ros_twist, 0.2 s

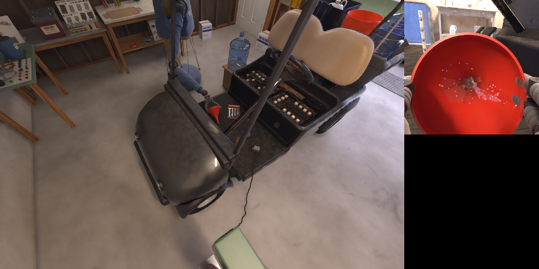R 583 -959 399, 51 -85 -13, -86 -52 -1, 144, tips 0 -92 176, 15 75 179, -15 73 180. Base. Camera 683 -2354 1822, -10 58 -81, 99 16 0

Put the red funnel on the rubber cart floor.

twist: {linear: {x: -0.001, y: 0.002, z: -0.063}, angular: {x: 0.00, y: 0.00, z: 0.00}}
gripper: {position: 0.129}
thumb: {thumb_x: 0.000, thumb_y: 0.000, thumb_z: 0.000}
index: {index_x: 0.000, index_y: 0.000, index_z: 0.000}
middle: {middle_x: 0.000, middle_y: 0.000, middle_z: 0.000}
cmd_vel: {linear: {x: 0.000, y: 0.000}, angular: {z: 0.00}}
